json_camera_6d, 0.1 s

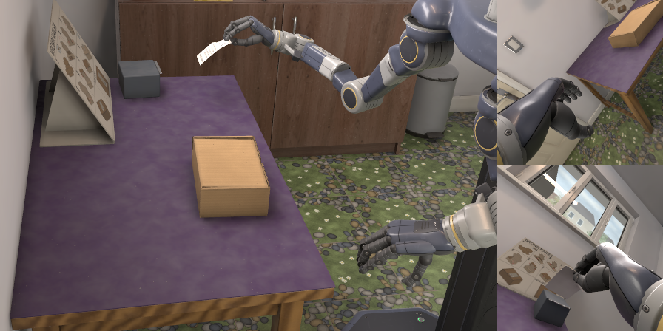R -59 -373 1966, -94 35 -4, -27 -78 -56, 0, tips 16 42 123, 21 52 125, 5 52 125, -12 45 120, -27 50 110. L 240 179 1145, -31 77 55, 91 42 -7, 67, tips 15 -6 124, 21 -88 125, 4 -87 126, -12 -88 122, -27 -90 109. Base. Camera 876, 7 -86 -51
{"right": {"position": [-0.059, -0.373, 1.966], "rotation": [0.225, 0.514, -0.828, -0.270, -0.784, -0.559], "gripper": 0.000, "thumb": [0.016, 0.042, 0.123], "index": [0.021, 0.052, 0.125], "middle": [0.005, 0.052, 0.125], "ring": [-0.012, 0.045, 0.120], "little": [-0.027, 0.050, 0.110]}, "left": {"position": [0.240, 0.179, 1.145], "rotation": [0.287, -0.475, 0.832, 0.905, 0.419, -0.073], "gripper": 0.067, "thumb": [0.015, -0.006, 0.124], "index": [0.021, -0.088, 0.125], "middle": [0.004, -0.087, 0.126], "ring": [-0.012, -0.088, 0.122], "little": [-0.027, -0.090, 0.109]}, "base": [0.000, 0.000, 0.000]}

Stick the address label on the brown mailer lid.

{"right": {"position": [-0.056, -0.357, 1.937], "rotation": [0.225, 0.511, -0.830, -0.295, -0.776, -0.558], "gripper": 0.001, "thumb": [0.020, 0.066, 0.111], "index": [0.020, 0.038, 0.118], "middle": [0.005, 0.043, 0.120], "ring": [-0.012, 0.045, 0.120], "little": [-0.027, 0.050, 0.110]}, "left": {"position": [0.219, 0.164, 1.165], "rotation": [0.352, -0.451, 0.820, 0.889, 0.435, -0.142], "gripper": 0.059, "thumb": [0.015, -0.013, 0.124], "index": [0.021, -0.082, 0.125], "middle": [0.004, -0.081, 0.126], "ring": [-0.012, -0.082, 0.122], "little": [-0.027, -0.085, 0.109]}, "base": [0.000, 0.000, 0.000]}
